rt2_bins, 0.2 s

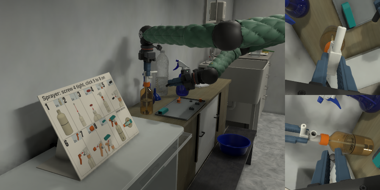R 846 323 180, 95 19 -26, -13 -52 -84, 11. L 967 366 228, 0 -1 -100, -80 60 0, 17. Base. Camera 279 1684 535, 46 -84 -28, -88 -48 0

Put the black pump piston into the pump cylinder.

0 163 121 140 192 113 112 255 128 128 128 128 128 128 255 128 128 128
